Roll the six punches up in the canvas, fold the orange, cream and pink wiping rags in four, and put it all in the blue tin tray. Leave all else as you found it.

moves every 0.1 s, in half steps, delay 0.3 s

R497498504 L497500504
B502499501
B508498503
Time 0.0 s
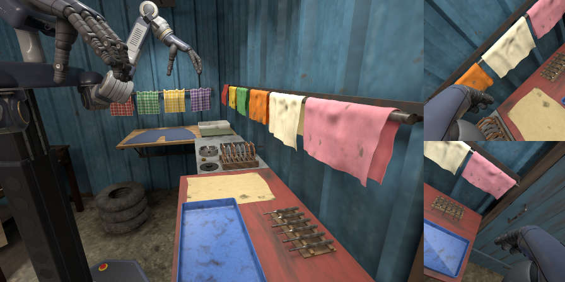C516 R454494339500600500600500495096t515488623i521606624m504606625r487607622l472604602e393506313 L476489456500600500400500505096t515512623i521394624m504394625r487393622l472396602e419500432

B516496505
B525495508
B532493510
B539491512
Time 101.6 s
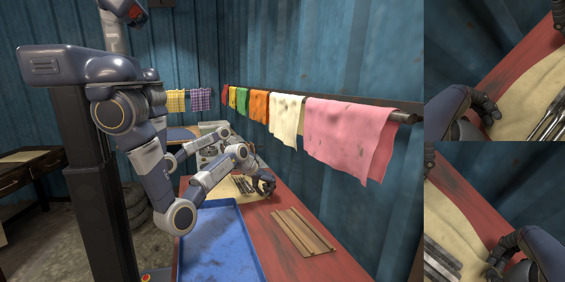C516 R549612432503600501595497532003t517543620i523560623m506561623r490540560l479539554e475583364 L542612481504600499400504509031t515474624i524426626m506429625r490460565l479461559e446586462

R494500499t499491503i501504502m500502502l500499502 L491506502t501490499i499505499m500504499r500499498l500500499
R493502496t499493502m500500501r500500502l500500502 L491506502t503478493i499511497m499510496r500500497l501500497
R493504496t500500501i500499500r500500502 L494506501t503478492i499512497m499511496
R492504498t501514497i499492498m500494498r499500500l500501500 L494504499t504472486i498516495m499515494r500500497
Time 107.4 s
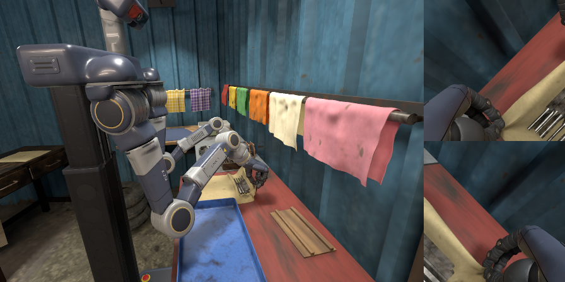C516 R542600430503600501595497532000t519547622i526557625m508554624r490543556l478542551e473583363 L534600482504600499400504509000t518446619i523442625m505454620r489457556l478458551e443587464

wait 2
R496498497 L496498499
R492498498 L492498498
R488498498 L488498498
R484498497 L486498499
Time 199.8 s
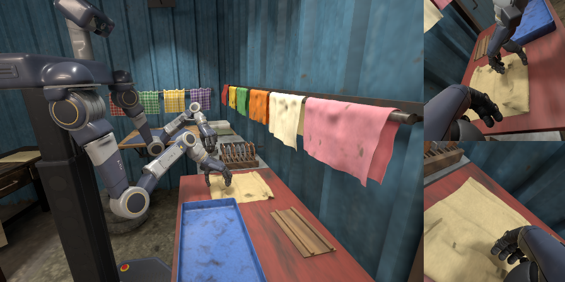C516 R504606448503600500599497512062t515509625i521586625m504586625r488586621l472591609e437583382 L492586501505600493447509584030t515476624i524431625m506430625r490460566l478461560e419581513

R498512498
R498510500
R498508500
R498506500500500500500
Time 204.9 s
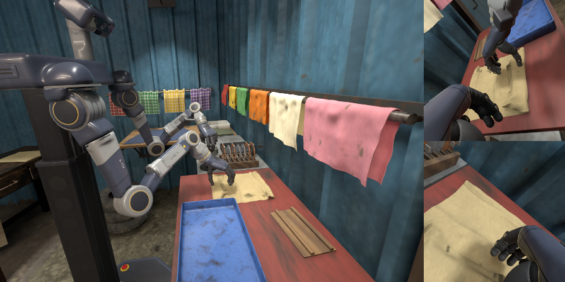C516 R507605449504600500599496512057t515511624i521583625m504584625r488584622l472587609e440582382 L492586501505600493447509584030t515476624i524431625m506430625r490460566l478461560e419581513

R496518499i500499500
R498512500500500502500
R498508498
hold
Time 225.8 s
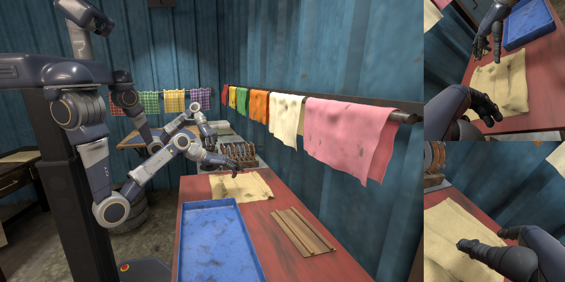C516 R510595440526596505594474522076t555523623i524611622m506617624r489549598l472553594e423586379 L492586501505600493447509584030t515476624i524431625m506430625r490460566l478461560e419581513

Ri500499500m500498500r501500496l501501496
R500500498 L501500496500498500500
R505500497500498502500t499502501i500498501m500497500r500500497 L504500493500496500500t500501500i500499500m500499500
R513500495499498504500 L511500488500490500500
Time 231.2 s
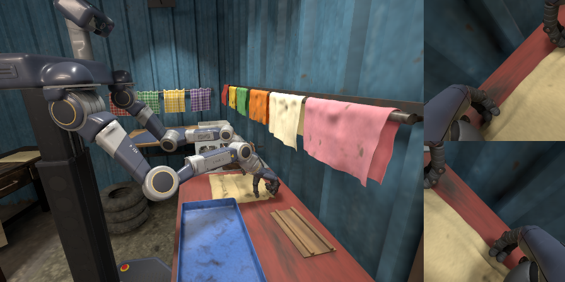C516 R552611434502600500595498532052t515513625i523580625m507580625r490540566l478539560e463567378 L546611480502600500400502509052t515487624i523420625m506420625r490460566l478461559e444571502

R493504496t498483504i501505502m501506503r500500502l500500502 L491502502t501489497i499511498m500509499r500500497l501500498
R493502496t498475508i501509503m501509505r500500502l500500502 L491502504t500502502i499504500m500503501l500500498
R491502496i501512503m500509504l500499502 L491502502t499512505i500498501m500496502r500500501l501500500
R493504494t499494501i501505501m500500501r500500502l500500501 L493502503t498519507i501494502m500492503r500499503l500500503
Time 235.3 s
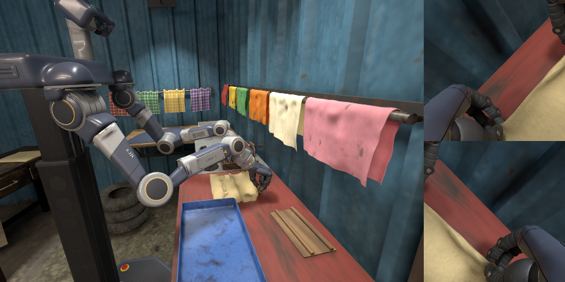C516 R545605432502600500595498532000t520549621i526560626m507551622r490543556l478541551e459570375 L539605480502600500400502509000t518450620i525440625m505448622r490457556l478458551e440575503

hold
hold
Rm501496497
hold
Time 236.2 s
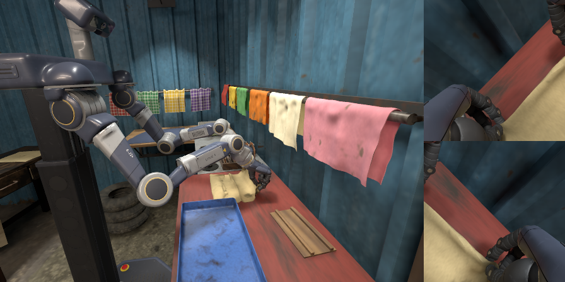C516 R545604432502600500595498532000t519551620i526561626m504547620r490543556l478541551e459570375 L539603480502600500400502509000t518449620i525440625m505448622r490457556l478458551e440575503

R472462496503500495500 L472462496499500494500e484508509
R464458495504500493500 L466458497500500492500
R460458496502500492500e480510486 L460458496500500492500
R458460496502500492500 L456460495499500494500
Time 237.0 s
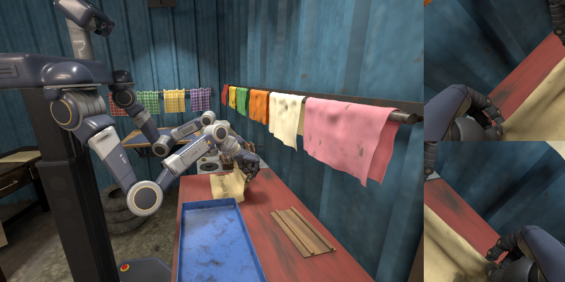C516 R532589431511599504594488532000t519551620i526561626m504547620r490543556l478541551e451575371 L526589478511599499401511509000t518449620i525440625m505449622r490457556l478458551e431579503

R448484494502500492500 L448484494500500492500
R454488495501500494500 L454490495499500494500
R464494497501500496500 L464494497499500496500
R476498497 L476498497
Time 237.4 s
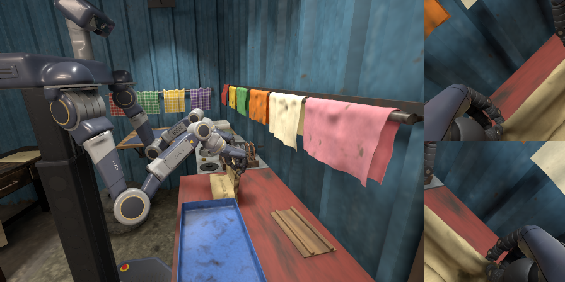C516 R521584429518598506593481532000t519551620i526561626m504547620r490543556l478541551e441580371 L516584477518598499402518509000t518449620i525440625m505449622r490457556l478458551e421584501

R488498498500500498500 L488498500500500498500
hold
hold
hold
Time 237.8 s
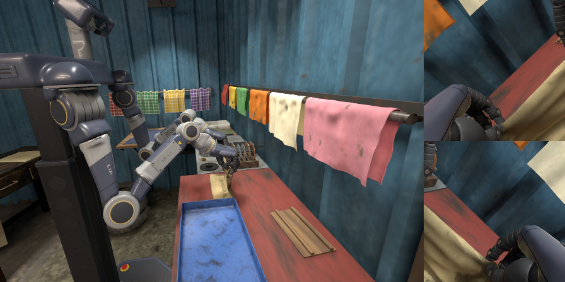C516 R516583429520598506593479532000t519551620i526561626m504547620r490543556l478541551e435582372 L510583476521598498403521508000t518449620i525440625m505449622r490457556l478458551e416585500

hold
hold
hold
hold
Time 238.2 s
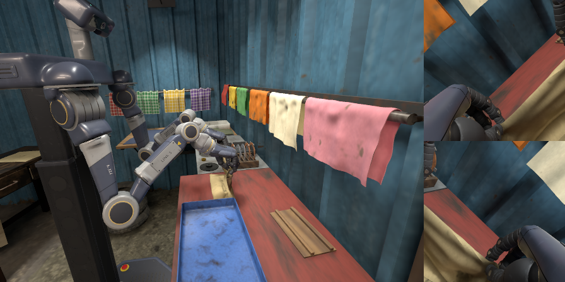C516 R516583429520598506593479532000t519551620i526561626m504547620r490543556l478541551e435583372 L510583476521598498403521508000t518449620i525440625m505449622r490457556l478458551e415585499

hold
hold
hold
hold
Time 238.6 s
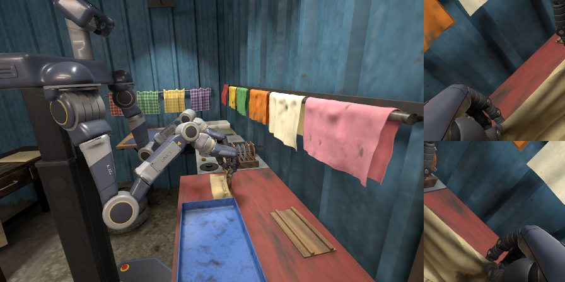C516 R516583429520598506593479532000t519551620i526561626m504547620r490543556l478541551e435583372 L510583476521598498403521508000t518449620i525440625m505449622r490457556l478458551e415585499

hold
R492500500 L492500498
R486500499 L486500497
R474500497503500496500e473508501 L474500497499500496500
R464500495503500495500e454514507 L464502495499500494500
R456502495501500494500e436518522 L456502495499500494500
R452506494501500494500 L454504495499500494500
R452508494501500494500 L452508494499500494500
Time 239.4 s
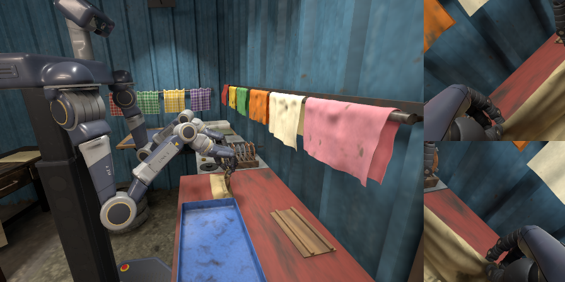C516 R514584429521598507592478531000t519551620i526561626m504547620r490543556l478541551e431584373 L508583476522598498403522508000t518449620i525440625m505449622r490457556l478458551e412586498

R452510494501500494500 L452510494499500494500
R454516495501500494500 L454514495499500494500
R456522493502500492500 L456520495501500494500
R460526494502500492500 L460526496502500492500
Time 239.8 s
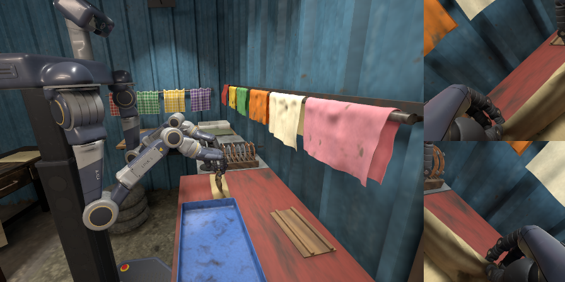C516 R504585427525596509591473531000t519551620i526561626m504547620r490543556l478541551e414587380 L498584475527596497404527508000t518449620i525440625m505449622r490457556l478458551e398588493

R462530496501500494500 L462530494500500492500
R462532494503500495500 L464532495499500494500
R464534495503500495500e429464506 L466534495499500494500
R468536496501500494500e442470484 L468536496499500494500
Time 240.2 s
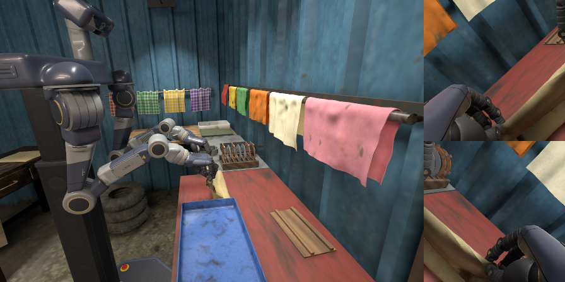C516 R495589426531595510590468531000t519551620i526561626m504547620r490543556l478541551e389583397 L489589474532595498406532508000t518449620i525440625m505449622r490457556l478458551e380585486

R470538496501500494500 L468538496499500494500
R472538496501500494500 L472538496499500494500
R474540497501500494500 L476540497499500494500
R480538496501500494500 L480538498499500494500
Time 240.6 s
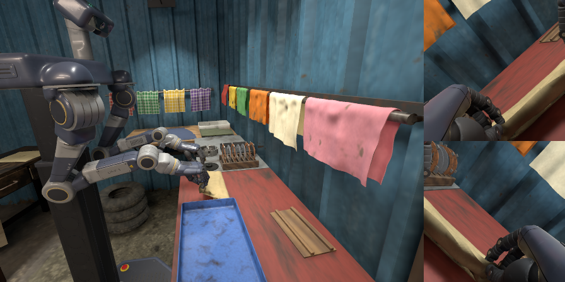C516 R488596426535593512588463530000t519551620i526561626m504547620r490543556l478541551e373576399 L482596473536593497407537508000t518449620i525440625m505449622r490457556l478458551e365579480

R484534497501500496500 L484532499
R490524498500500498500 L490522498500500498500
R496514499500500498500 L496516499500500498500
hold
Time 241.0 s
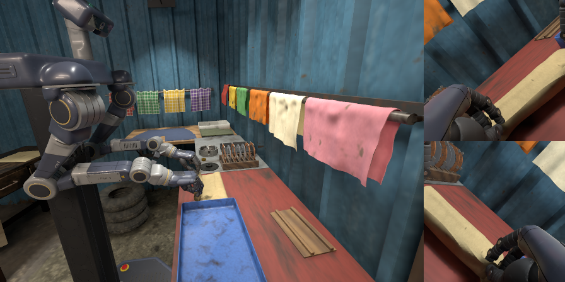C516 R483606425539591513586459530000t519551620i526561626m504547620r490543556l478541551e364570395 L476605472541591496409541508000t518449620i525440625m505449622r490457556l478458551e354572480

hold
hold
hold
hold
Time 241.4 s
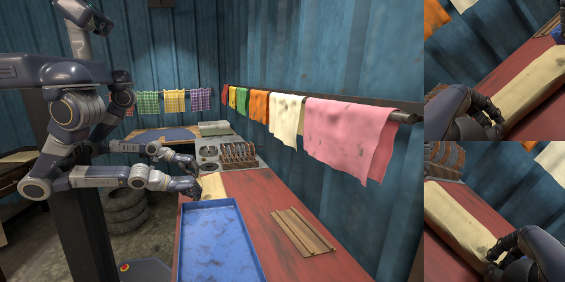C516 R482609424540591513586458529000t519551620i526561626m504547620r490543556l478541551e363569394 L476608472542591496410542508000t518449620i525440625m505449622r490457556l478458551e353571480

R500500502
hold
hold
R500498500
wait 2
L500500500
hold
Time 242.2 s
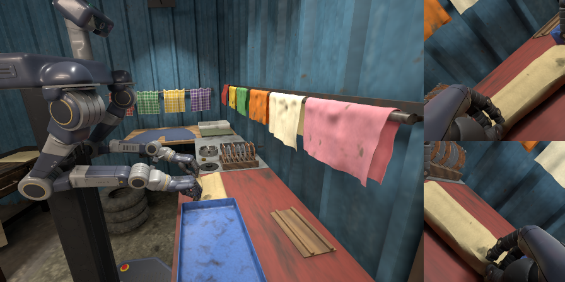C516 R482608425540591513586458529000t519551620i526561626m504547620r490543556l478541551e364570394 L476608472542591496410542508000t518449620i525440625m505449622r490457556l478458551e353571480

hold
R496500497t500520489m501496498 L498500500t501480488i496518493
R495500497t499509495i496486495m501501500r500498502l501499503 L494500499t500491495i497513496m501502499r500502502l500501501
R492500498t497490502i497496498m501510504r500498507 L492498498t498509502i498503499m501494502r500501504l501502506
R492500498t496482504i497500500m501513505l501498507 L492498500t497518504i499499500m502490504r500502506l501502505
R493500496t495478504i497501499m501516505r500499504l500499504 L494500501t497522504i499497500m501487504
R495500497t494477504i499504500m502517504r500500502 L494500501t497521503i500495500m501488502r500500502l500500502
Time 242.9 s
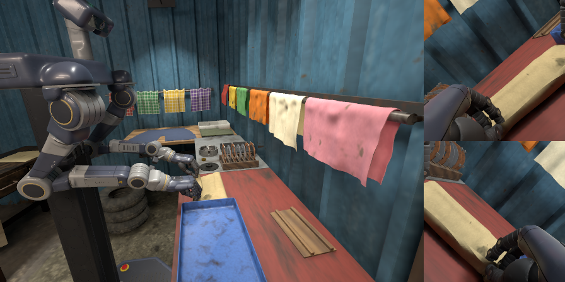C516 R481608424540591513586458529000t519551620i526561626m505547621r490542556l478541551e363569394 L475608472542591496410542508000t518449620i525440625m505449622r490457556l478458551e353571480

R494500499t498489501m501508501r500500502l500500502 L494500501t499509501i500495500m500494500r500500502l500500502
R496498499t500495500i501506500m500505499r500500502 L494500501t500504500i500495500m500496500r500500502
R498494502t501498500i500505500m499502499r500500502 L496496501t500503500i500494500m500496500r500500502l500500502
R500486502500500502500t501497500i500506500m500504500r500500502l501500501 L497488504500502500500i500495500m500496500r500500502
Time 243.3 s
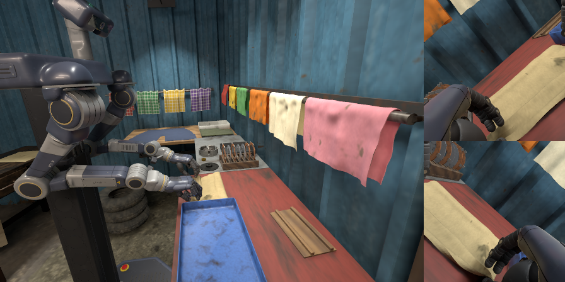C516 R480608424540591513586458529022t514528625i523563625m507566626r490540563l478539557e362568393 L474608472542591496410542508022t515472624i523437625m506435625r490459562l478460557e351570480

R502482502t500497500m500503500 L497484504500504500500
Re502502500
Re503506486 Lr500501501l501501501
R500494500500502502500t500496500i500504500m500504500e503506486 L500494500t500503500i500497500m500497500
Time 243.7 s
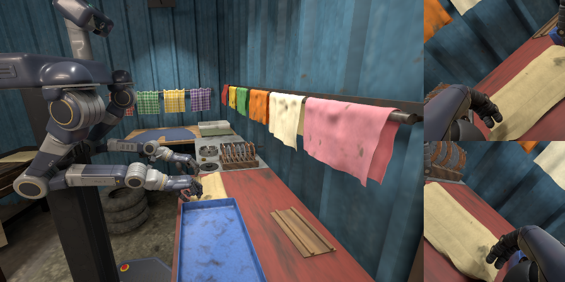C516 R479607424540591513586458529029t515525625i523569625m506569625r490540565l478539559e361568394 L473607473542591496410542508030t515476624i523431625m506431625r490459565l478460559e351569481

R502480502499504504500e503502507 L500482502500504502500e503502505
R500470508499504504500t500494500i500505500m500506500 L499476506500508502500t500505500i500496500m500496500
R502472511499504506500t500495500i500504500 L498478510500508502500
R506478511498504508500t500494500i500505500m500505500e517512518 L500480512502508502500t500504500i500497500m500497500
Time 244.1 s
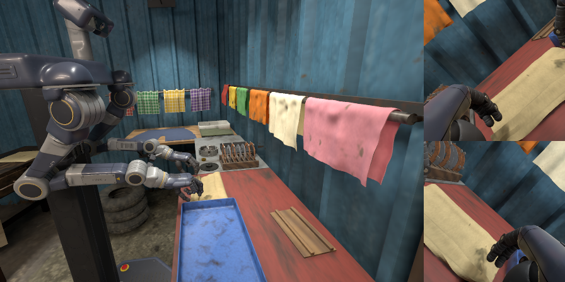C516 R480605424539591512586459529034t515522624i523572625m506572625r490540566l479539559e362569393 L473606473542591496410542510033t515477624i523429625m506429625r490460566l479461560e351570483

R513482515498504508500t500495500i500505500m500505500e531524510 L505482515502510502500
R522484523498506510500t500495500i500505500m500505500e548536506 L513484517502512502500t501503500i500497500m500497500
R531486529497508514500t500495500i500505500m500505500e569546504 L518486522501514504500
R536486534497508514500t500495500i500505500m500505500e585550503 L519486526501516504500t500502500i500498500m500498500
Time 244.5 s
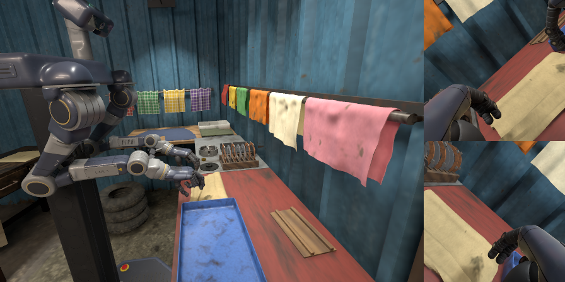C516 R480600426535593510589463527047t515516624i523578625m506578625r490540566l479539559e364569397 L473601475540591494410541515042t514482624i524425625m506425625r490460566l479461560e352571487

R538486536499508514500t500494500i500506500m500506500 L521486527500516502500
R536486534499508514500t500497500i500503500m500503500 L520488524500514502500t500502500i500498500m500498500
R529488526500506510500t500494500i500506500m500506500e607536465 L515492517502512502500
R517498516498504508500m500504500e575518474 L510494512502508502500
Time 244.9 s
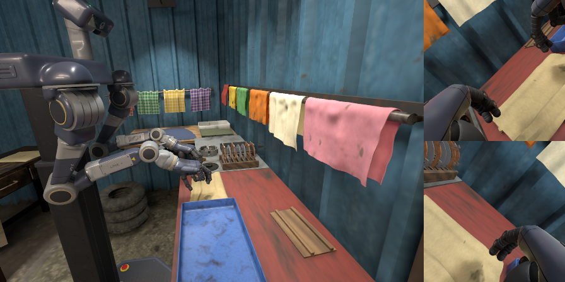C516 R486597433527596507593472523059t515510624i524584625m506584625r490540566l479539559e378579399 L476598479537592490411538525047t515484624i524422625m506422625r490460566l479461560e359576493

R507502514498502508500e541506500 L508494510500506502500
R507498514499502506500e521500527 L506494509500506500500
R511494517499502504500e508496551 L506496511502506500500
R517494516499504504500t500497500i500503500m500503500e501488567 L508496512502506502500t500501500i500499500m500499500
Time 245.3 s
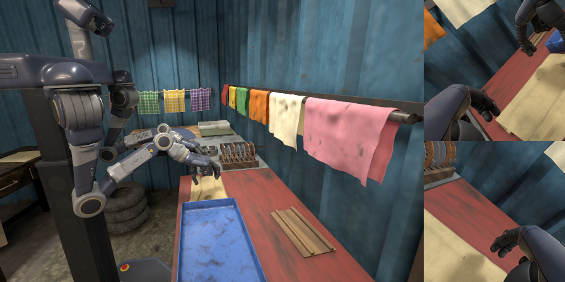C516 R493595438519598504596481518072t515504625i524590626m507591625r490540566l479539559e400586393 L480596484534593487413537533050t515486624i524420625m506420625r490460566l479461560e367581493

R522494523498506508500e501476594 L513492515500510502500
R529492528498506512500t500497500i500503500m500503500 L516492520502512502500
R526492524498504510500 L513494517502510502500
R516494513499504504500 L508494510500506500500
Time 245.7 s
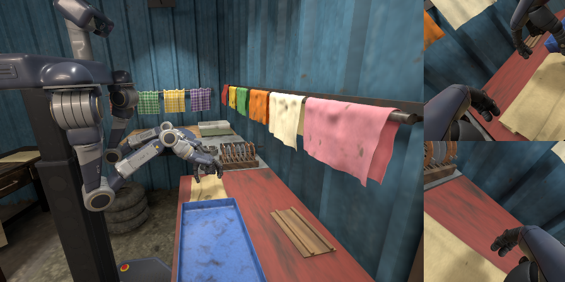C516 R496595441513599502598486515077t515501625i524593626m507593625r490540566l479539559e402584409 L482595486532593486415536538051t515486624i524420625m506420625r490460566l479461560e376584492

R505496505 L501494504500504500500
R498498500502500500500 L498496500
hold
R498500498500500500500
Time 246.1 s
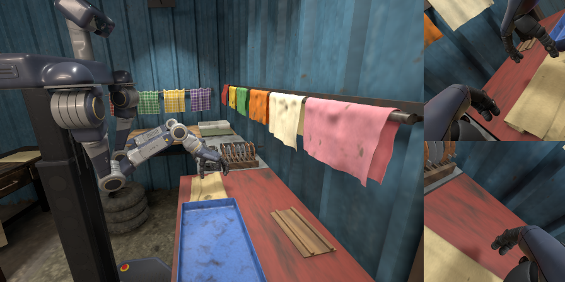C516 R501594446507600500599493512081t514499624i524595626m507595625r490540566l479539559e405579421 L485594490531594484417535544052t515487624i524420625m507419625r490460566l479461560e383586490

hold
hold
Rt501499500i500501500m500501500
Rt501496500i499505500m499504500r500496510l500499504
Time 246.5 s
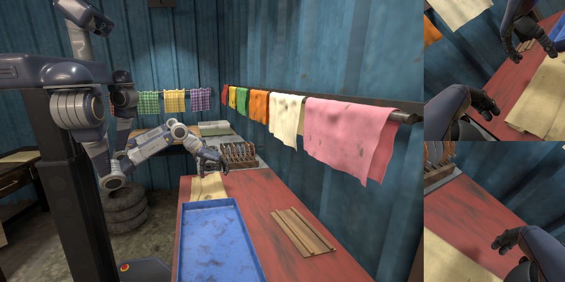C516 R500594446507600501599493512081t514499624i524595626m507595625r490540566l479539559e405579421 L485593490530594484417534544052t515487624i524420625m507419625r490460566l479461560e383586490

Rt500492499i498508499m498508500r499505535l501499523
Rt500491499i498508499m498510500r497542554l497520545
Rt500493499i498506499m498508500r498561544l491554542
Rr499555520l492563519
Rr499532501l495542500
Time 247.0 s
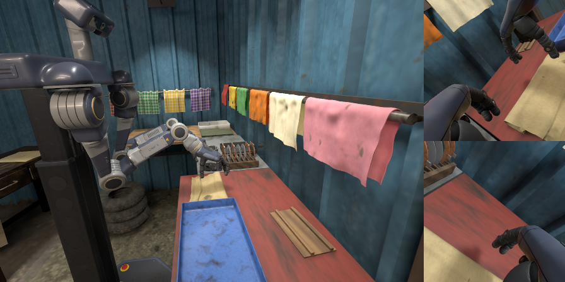C516 R500594446507600501599493512093t515493624i522601625m505600625r489539590l480536574e405579421 L485593490530594484417534544052t515487624i524420625m507419625r490460566l479461560e383586490

Rr500515498l501517494
Rm500499500r500506499l501505498
R500502500r500502499l501504498
R502506500500500502500t500502501i500498501m500497500r500498500l499503499
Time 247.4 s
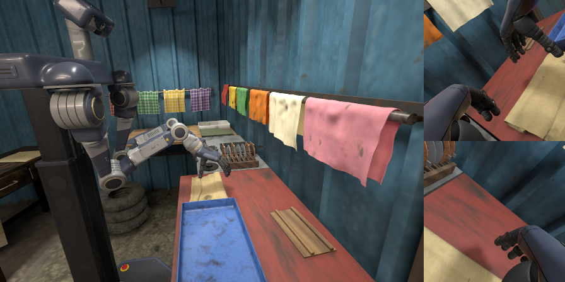C516 R500594446507600501599493512096t515488623i521605624m504606625r488600623l471597606e405579421 L485593490530594484417534544052t515487624i524420625m507419625r490460566l479461560e383586490

R505514503499500504500
R507522506499500504500t500504501i500497501m500497500r500497500l500498501
R509530508499500506500t500504501i500498501m500499500r500496500e503492515
R511534508501500506500t500515503i500492502m500495500r500494500l500496502
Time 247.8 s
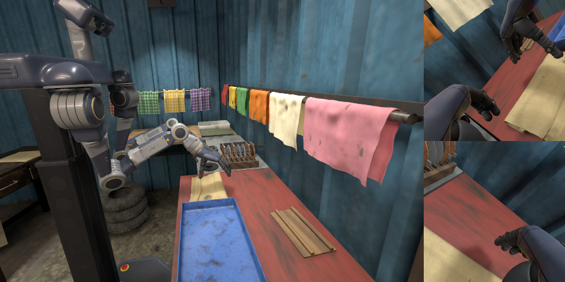C516 R501594446506600500599494512096t515488623i521604625m504605625r488605622l472603603e405579421 L485593490530594484417534544052t515487624i524420625m507419625r490460566l479461560e383586490

R511538508501500504500t500505500i500497500m500495500l500499500
R507540506499500504500i500500499m500495500r500496500
R502538500t500497499i500505498m500497500l500501500
R500532500m500497500r500498500l500497502
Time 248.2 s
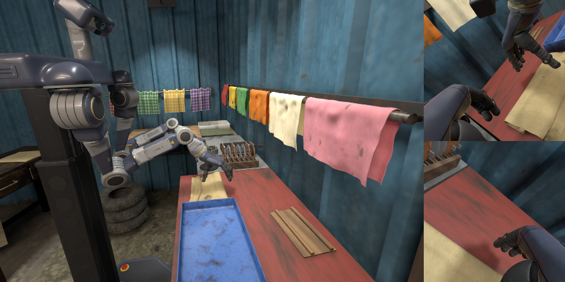C516 R503601448502600500599498512091t515494625i521599626m504602625r488601622l472600604e406577424 L485593490530594484417534544052t515487624i524420625m507419625r490460566l479461560e383586490

R498522500t499500499m500498500
R498514500l500498501
Rt500509501i500504499m500498500l500499500
Rt500501500i501507498m501500500
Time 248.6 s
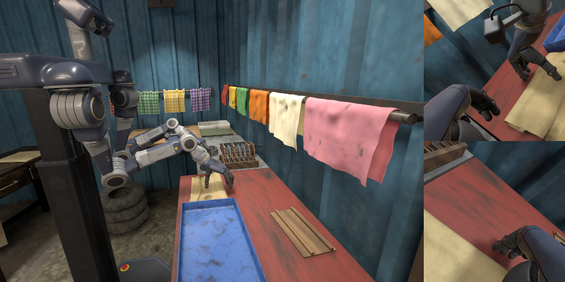C516 R504609449500600499599500512084t515497625i520595627m504596625r488597622l472600605e406578423 L485593490530594484417534544052t515487624i524420625m507419625r490460566l479461560e383586490

Ri501504498m500501500
Rt500496499m500501500l500502499
hold
Ri500503498
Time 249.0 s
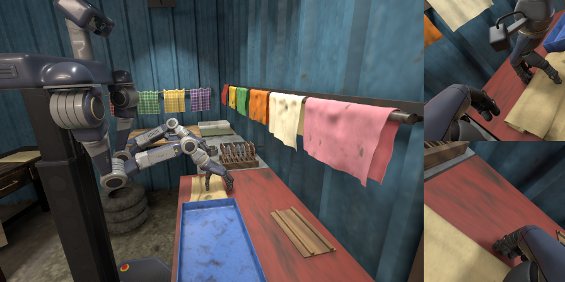C516 R504611449500600500599500512079t515502625i520597627m504595625r488596622l472595607e406578422 L485593490530594484417534544052t515487624i524420625m507419625r490460566l479461560e383586490

Ri500504498
Rt500506501i500506499m500498500r500498500l499502499
R498500498t501521501i500499500m500494500r499500500l499503499
Rt500499500i500503498m499500500
Ri500499499m500502500r500501500
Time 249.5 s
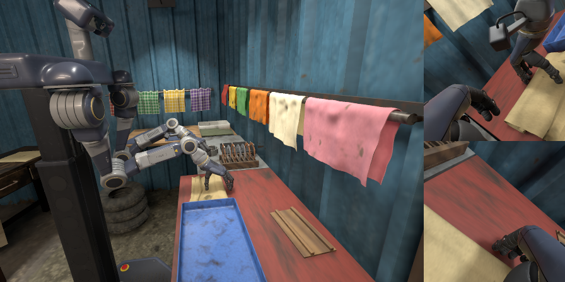C516 R504611449500600500599500512082t515498624i521595627m504596625r488596622l473594607e406578422 L485593490530594484417534544052t515487624i524420625m507419625r490460566l479461560e383586490

R498498498i500500499
hold
Rt500500499m500498500r500499500l500499501
Rt500502500m500499500r500495500l500496502
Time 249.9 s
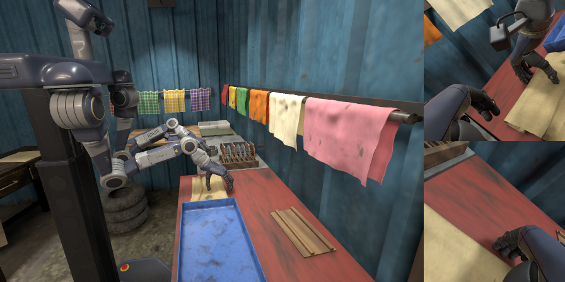C516 R504611449500600500599500512078t515503625i521597626m504594625r487596622l472596607e406579422 L485593490530594484417534544052t515487624i524420625m507419625r490460566l479461560e383586490

Rt501514501i500494501m500496500r500498500l500498501
Rt500501500i500497500m500499500r500499500
Rt500510500i500496500m500497500r500498500l501499501
Rt500497499i500504499m500499500r500500499l501499500
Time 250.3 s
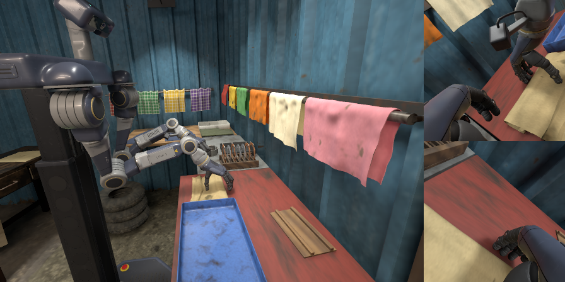C516 R504611449500600500599500512080t515500624i521596626m504594625r488593622l472594607e406579422 L485593490530594484417534544052t515487624i524420625m507419625r490460566l479461560e383586490

Rt500499500i500501500r500497500l500498501
Rt500496500i500498500m500499500r500499500l500500501
Rt500501500i500499500m500498500r500498500l500497501
Rt500502500i500497500m500496500r500497500
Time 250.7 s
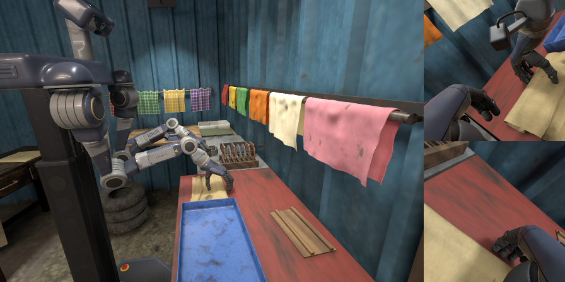C516 R504611449500600500599500512071t515507624i521594626m504591625r488592621l473593608e406579422 L485593490530594484417534544052t515487624i524420625m507419625r490460566l479461560e383586490

Ri500497500m500497500
hold
Ri500497500
Rt500504500i500501500m500499500
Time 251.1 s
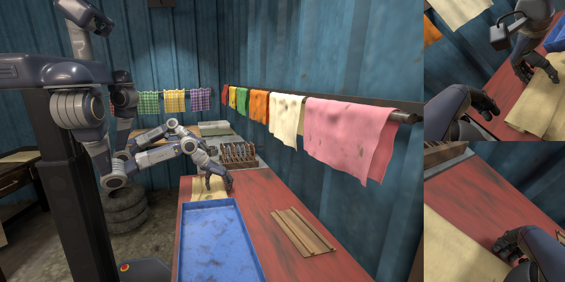C516 R504611449500600500599500512069t515506625i521591626m504589625r488589621l473587610e406579422 L485593490530594484417534544052t515487624i524420625m507419625r490460566l479461560e383586490

Rt500500499r500499500
Rt500502500i500497500m500497500r500497500l499501499
Ri500497500
hold
Rt500504500i500501500r500496500l499500499
Rt501515499i500495500m500496500l499500499
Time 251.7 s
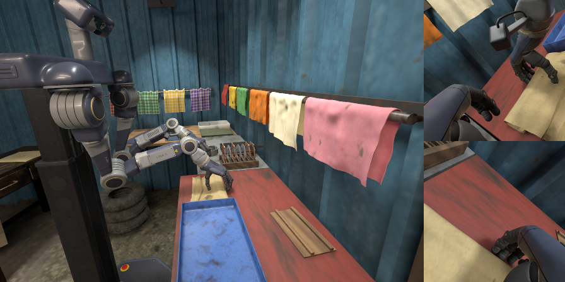C516 R504611449500600500599500512064t515508624i521588626m504586625r488586622l473585610e406579422 L485593490530594484417534544052t515487624i524420625m507419625r490460566l479461560e383586490

Rt500502500i500497500m500497500r500498500l499503498
Rl499504498
Rt500506500i500498500m500498500r500496500l499500498
Rt501522496i500492499m500494499l499498498
Rt502534492i500485498m500491498
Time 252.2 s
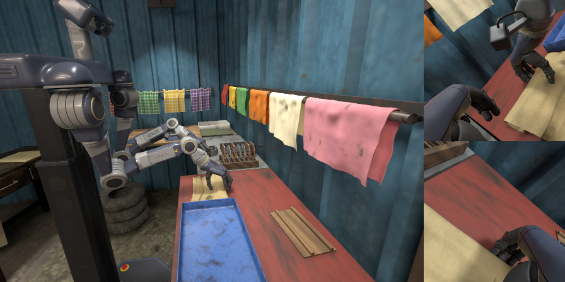C516 R504611449500600500599500512051t516517624i521584626m504582625r488582622l473581611e406579422 L485593490530594484417534544052t515487624i524420625m507419625r490460566l479461560e383586490

Rt503537487i500480496m500488497r500496500l500497499
Rt502526492i500485498m500489498r500495500l500496500
Rt501512497i500490499m500491499r500494500l500495500
Rt500506499i500493499m500493500r500494500l500496500
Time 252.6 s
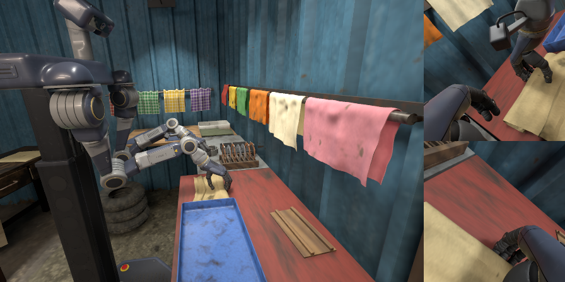C516 R504611449500600500599500512035t515528623i521578625m504578625r488579622l472580609e406578422 L485593490530594484417534544052t515487624i524420625m507419625r490460566l479461560e383586490

Rt500499501i500496500r500494500l500495500
Rm500496500
Rt500495501i500498500m500498500r500499500l500499500
Rt499490501i500499500m500501500r500503500l500504500
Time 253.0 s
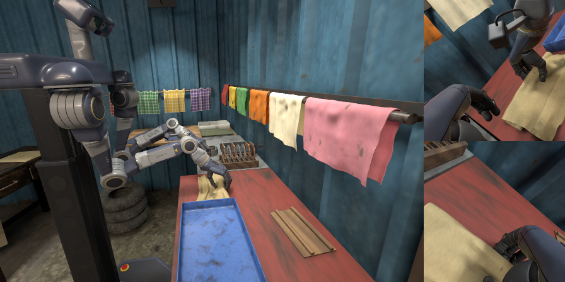C516 R505610449501600500599499512023t516536621i521574625m504574625r488574622l472575609e406578422 L485593490530594484417534544052t515487624i524420625m507419625r490460566l479461560e383586490

Rt499488501i500501500r500504500l500505500
Rt499489501m500502500
Rt500494501m500502501
hold
